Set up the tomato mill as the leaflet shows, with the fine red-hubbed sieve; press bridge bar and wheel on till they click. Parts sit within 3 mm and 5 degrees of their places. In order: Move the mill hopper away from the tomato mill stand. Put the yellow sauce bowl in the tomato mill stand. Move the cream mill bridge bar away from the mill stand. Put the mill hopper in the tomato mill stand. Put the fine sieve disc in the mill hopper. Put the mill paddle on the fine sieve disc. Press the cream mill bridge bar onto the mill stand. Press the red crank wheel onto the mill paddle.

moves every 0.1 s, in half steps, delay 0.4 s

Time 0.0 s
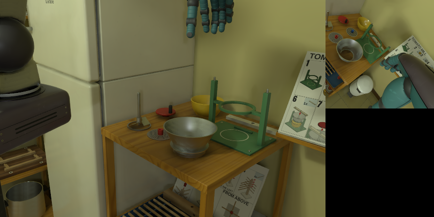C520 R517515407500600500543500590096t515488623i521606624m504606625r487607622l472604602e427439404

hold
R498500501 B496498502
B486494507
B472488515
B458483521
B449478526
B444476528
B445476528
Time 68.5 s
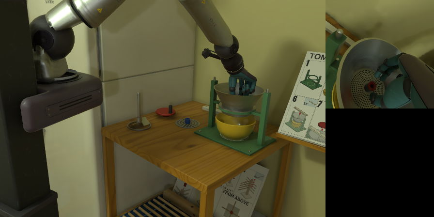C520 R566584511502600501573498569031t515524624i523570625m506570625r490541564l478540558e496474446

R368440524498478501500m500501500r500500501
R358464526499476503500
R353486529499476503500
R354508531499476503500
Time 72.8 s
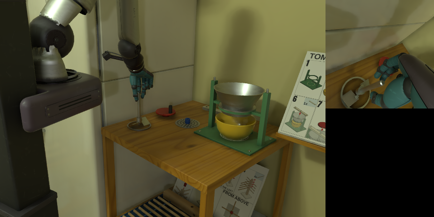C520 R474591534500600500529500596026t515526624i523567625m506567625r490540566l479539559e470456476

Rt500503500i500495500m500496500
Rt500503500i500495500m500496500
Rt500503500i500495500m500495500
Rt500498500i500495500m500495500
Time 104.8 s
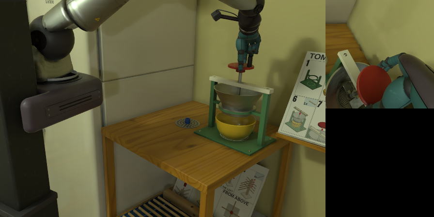C520 R566554511502600502528497596084t515499625i523599626m506598626r490542556l478542550e496478427

hold
hold
R497504499t501516501i499493502m501489500l500500501
R497512499t501532499i498485503m500481499r500500501
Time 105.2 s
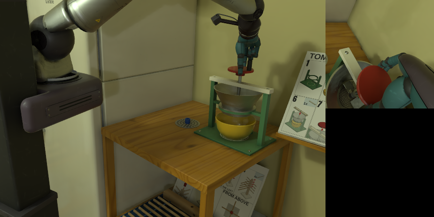C520 R566557511502600502528497596084t515499625i523598626m506597626r490542556l478542550e497479426

R497520499t503548493i498478502m500473496l501500501
R497522499t503548493
R495528498i499478502m500473496r499501499
R495532498500500500500t503548493
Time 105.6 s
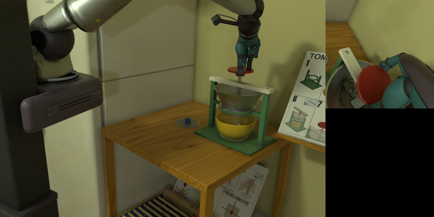C520 R566557511502600502528497596083t515499625i523597627m507597626r490542556l478542551e497479426

R495532498t503550492i500480502m499475497l500500499
hold
hold
hold
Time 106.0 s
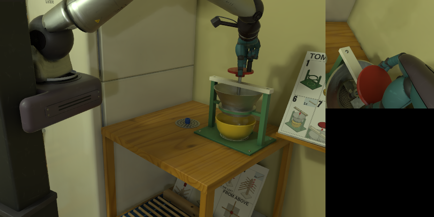C520 R566558511503600503528496596082t515500625i523597627m506596625r490543557l479542552e497480427

hold
R497512499t503541495i499484502m500478498
R496500500t503535497i499487502m500481499e501504497
R497490499t502531498i500489502m500482499e499500498
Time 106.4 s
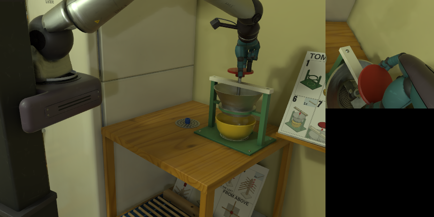C520 R566559511503600504528495596081t514501625i523598627m506598625r489543556l478542551e498481426

R496482500t502528499i500490502m500484500
R496482500t501525499i500491502m500485500
Rt501524500i500491502
Rt501522500i500491502m500486500
Ri500491502
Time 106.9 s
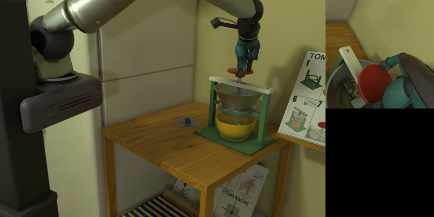C520 R566559510502600503528496596082t515501625i523599626m506598625r489543556l478542551e498481426

Rt501522500i499492502m500487500
Rt501521500
hold
R497498497i500492502m500488500
